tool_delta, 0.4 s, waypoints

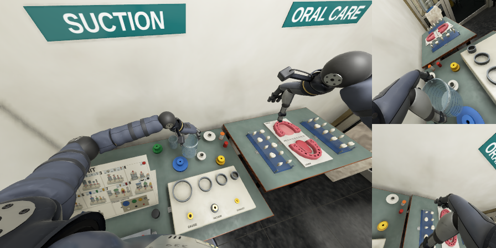R 350 311 376, -1 100 0, 18 0 98, 96, tips 15 -12 123, 21 106 124, 4 106 125, -13 107 122, -28 104 102. L 21 560 398, 0 100 0, -90 0 -44, 83, tips 15 3 125, 24 -95 125, 6 -96 125, -10 -42 56, -22 -42 51. Base. Camera 1539, 0 73 68, 100 0 0

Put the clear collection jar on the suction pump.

R500500500t500500500r500500500 L566551486500500535485t500478502i499512501m500512499r500500500l500500500
